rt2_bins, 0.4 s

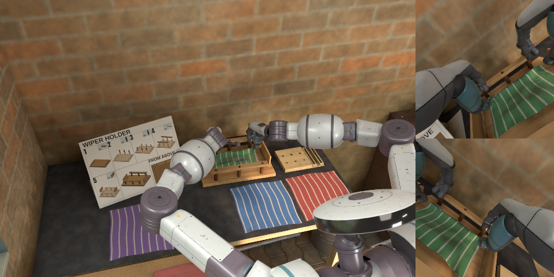R 950 -110 109, 25 1 -97, 97 0 25, 24, tips 22 36 154, 30 80 155, 6 80 155. L 977 78 111, 24 -5 -97, -93 26 -24, 25, tips 22 -36 153, 30 -80 154, 5 -81 154. Base. Camera -265 565 1261, 73 -26 -63, -35 -94 -1

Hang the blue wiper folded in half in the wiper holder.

0 126 128 131 128 132 130 192 128 125 128 128 131 128 128 132 128 126 128 130 129 132 128 182 128 133 128 128 123 128 128 124 128 128 128 128
